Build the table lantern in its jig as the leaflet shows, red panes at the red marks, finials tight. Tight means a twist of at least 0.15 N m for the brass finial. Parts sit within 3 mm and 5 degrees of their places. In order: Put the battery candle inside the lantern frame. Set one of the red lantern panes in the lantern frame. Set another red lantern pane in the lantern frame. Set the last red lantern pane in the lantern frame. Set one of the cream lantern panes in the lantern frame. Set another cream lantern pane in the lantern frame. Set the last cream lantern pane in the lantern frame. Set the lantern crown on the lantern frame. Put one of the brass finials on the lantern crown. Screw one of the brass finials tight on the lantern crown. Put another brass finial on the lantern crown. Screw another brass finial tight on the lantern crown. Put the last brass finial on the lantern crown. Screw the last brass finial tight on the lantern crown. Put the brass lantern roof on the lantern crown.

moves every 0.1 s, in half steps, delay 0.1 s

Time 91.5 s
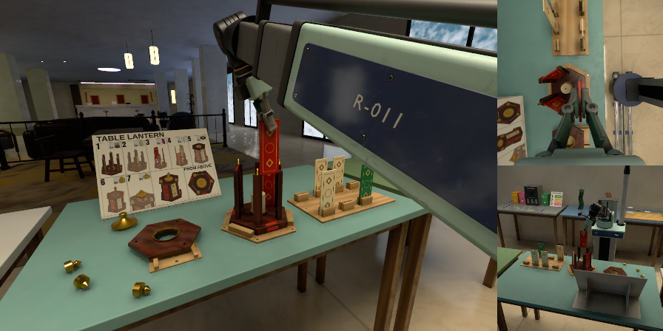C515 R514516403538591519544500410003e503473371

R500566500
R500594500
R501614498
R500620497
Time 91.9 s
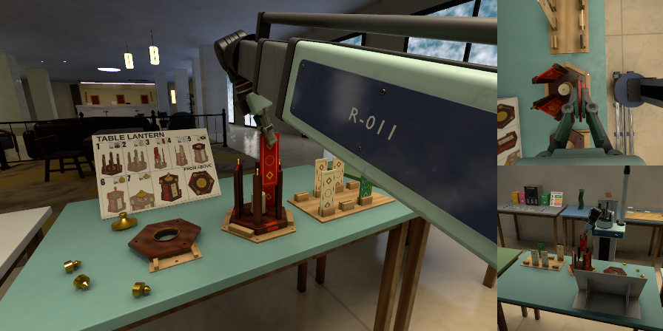C515 R514524403538591519544500410003e503480371

R500612497
R500600500
R500576500
R500556500
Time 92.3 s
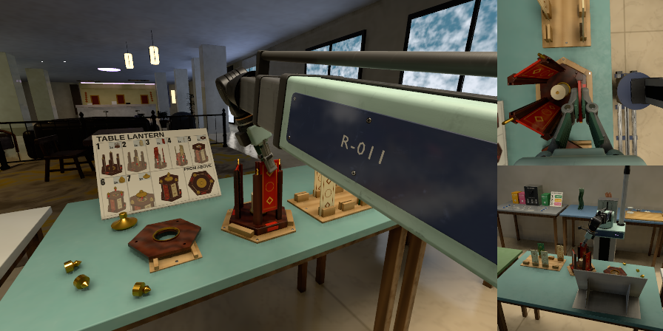C515 R514545403538591519544500410003e503496370

R500538497
R500528497
R500516500
hold
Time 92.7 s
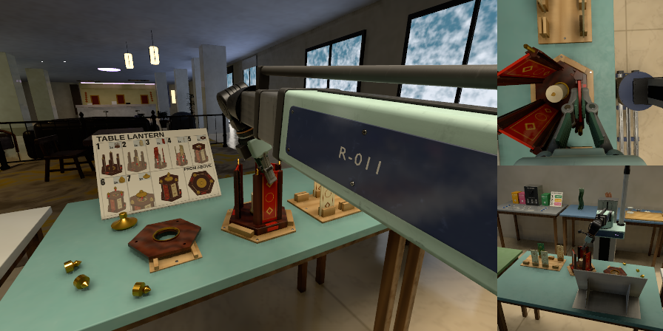C515 R514552402538591519544500410003e504503369

R500502500
hold
hold
R500500500500500500516
hold
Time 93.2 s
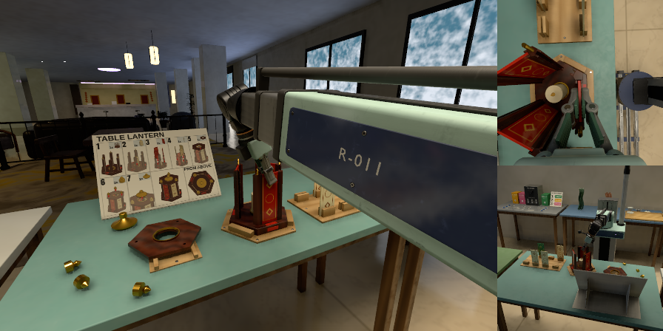C515 R514552403538591519544500410003e504504369

hold
hold
R498490499
R495476496
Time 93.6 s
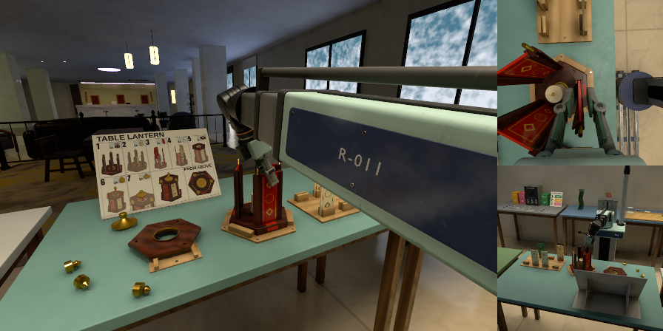C515 R514552403538591519544500410022e504504369

R498450499
R508424503
R536422515500500500514
R574442532
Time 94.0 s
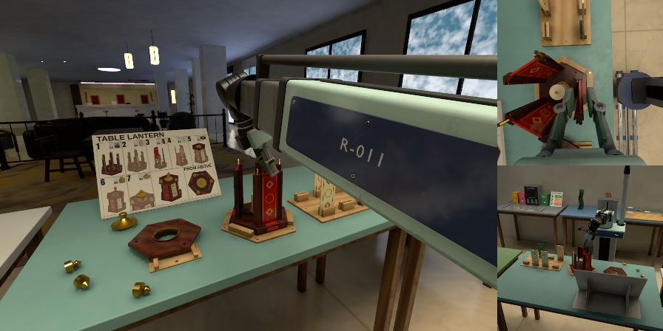C515 R515543403538591519545500410022e503498369

R606472543
R622492551499500502500
R628500553
R628504553
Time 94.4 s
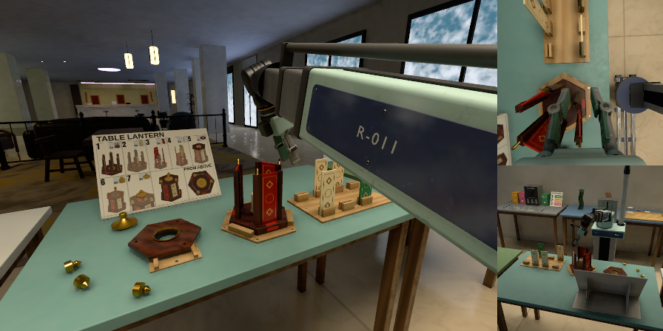C515 R531538409537591518544500410036e515492375

R625508553
R620514551500500500500
R603518543
R580524534
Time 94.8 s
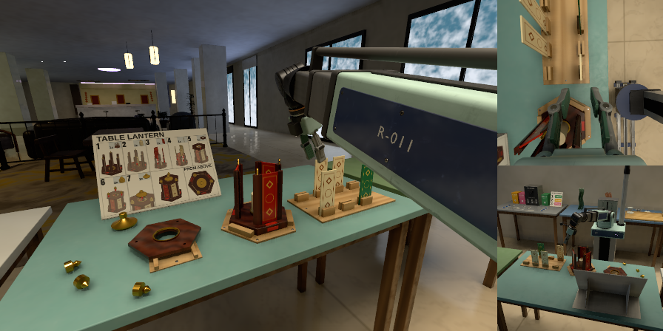C515 R552540418536592518544500410036e533493383

R553526523
R530528513
R514522505
R506514502
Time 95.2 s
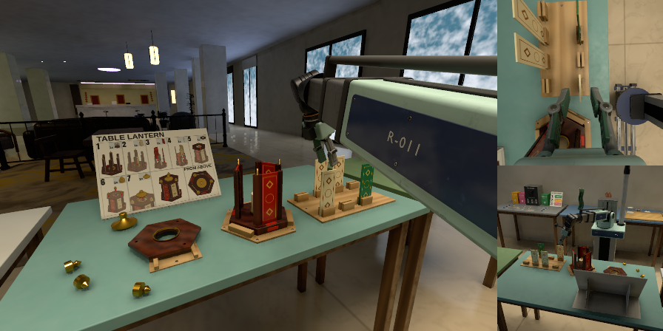C515 R560544422536591518544500410036e542496387

hold
hold
hold
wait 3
R502514501
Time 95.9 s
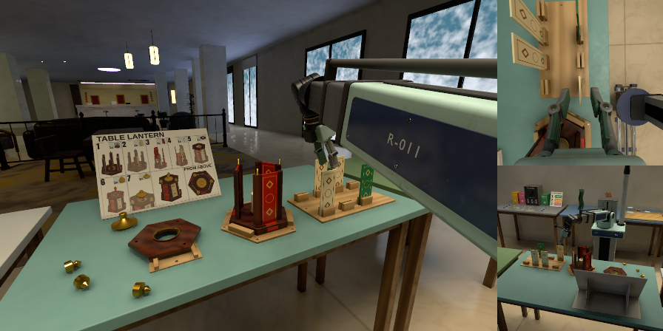C515 R561545422536591518544500410036e542498387

R504526501
R506540502
R508546503
R508546503
